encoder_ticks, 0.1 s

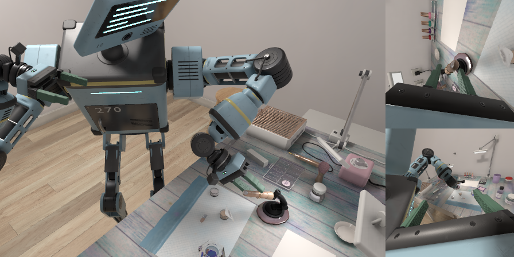R joints 87 28 -6 143 -84 82 13, 342 -80 378, 18 95 -26, 98 -18 4, 110. L joints -26 132 36 127 -129 96 39, 492 418 108, 39 73 -57, -44 -39 -81, 40. Torso joints 328. Camera 1051 170 719, -82 9 -56, 10 100 1
3033,2361,1974,3670,1091,2979,2201,110,1753,3547,2457,3488,583,3140,2493,40,328

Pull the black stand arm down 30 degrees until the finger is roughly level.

3033,2361,1973,3670,1090,2978,2202,110,1803,3506,2450,3527,599,3145,2466,32,328
